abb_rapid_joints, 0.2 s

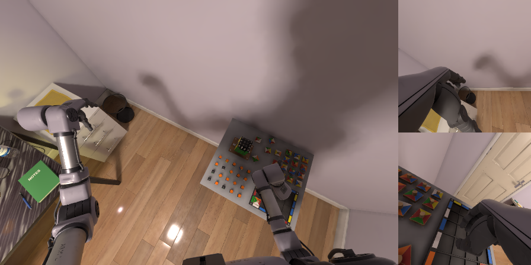R joints -20 11 93 -13 -102 141, 172 -427 61, -1 -1 -100, -76 -65 1, 23, tips 15 27 124, 22 66 125, 5 66 125, -11 40 66, -27 38 59. L joints 25 25 93 25 -81 1, 593 425 338, 0 0 -100, -100 0 0, 96, tips 15 12 123, 26 -105 124, 5 -106 125, -16 -106 122, -40 -102 103. Torso joints 719. Base. Camera 215 -8 946, 36 -5 -93, -14 -99 0
T_ROB_R: MoveAbsJ [-20.4,10.6,92.7,-13.3,-101.9,141.0], vmax, fine, tool0;
T_ROB_R: g_MoveTo 23.5;
T_ROB_R: Set_thumb [15.1,27.4,124.3];
T_ROB_R: Set_index [22.2,66.0,125.5];
T_ROB_R: Set_middle [5.0,65.9,125.3];
T_ROB_R: Set_ring [-11.3,40.2,66.0];
T_ROB_R: Set_little [-27.1,37.6,59.0];
T_ROB_L: MoveAbsJ [25.3,25.3,92.5,25.1,-80.6,1.1], vmax, fine, tool0;
T_ROB_L: g_MoveTo 96.0;
T_ROB_L: Set_thumb [15.0,12.0,123.1];
T_ROB_L: Set_index [25.9,-105.4,124.4];
T_ROB_L: Set_middle [5.0,-106.2,125.3];
T_ROB_L: Set_ring [-16.1,-106.4,121.7];
T_ROB_L: Set_little [-39.7,-102.0,103.2];
Set_torso [718.9];
Set_base [0.0,0.0,0.0];

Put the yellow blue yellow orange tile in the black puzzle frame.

T_ROB_R: MoveAbsJ [-17.9,17.2,88.1,-11.0,-95.8,132.7], vmax, fine, tool0;
T_ROB_R: Set_thumb [15.0,27.6,124.3];
T_ROB_R: Set_index [22.2,66.1,125.4];
T_ROB_R: Set_ring [-11.4,40.4,66.4];
T_ROB_R: Set_little [-27.4,37.8,58.4];
